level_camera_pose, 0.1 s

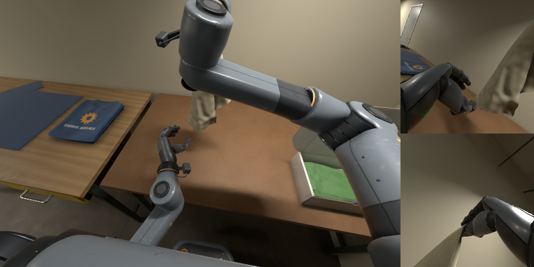R 31 79 482, 19 52 83, 5 -85 52, 0, tips 16 41 124, 24 52 125, 6 50 126, -13 48 121. L -70 415 356, 48 31 82, 75 35 -56, 40, tips 17 -18 124, 26 -75 125, 6 -75 124, -15 -75 121. Base. Head 9 49. Camera 625, 0 75 66, 100 0 0
R508520371519552583505415552000t500500500i500500500m500500500r500500500 L482604339548531582575535444040t500500500i500500500m500500500r500500500 B500500500 E500500

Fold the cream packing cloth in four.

R507520371519552583511415551000t503520493i499489496m500492496 L482604339548531582575535443040t500501500
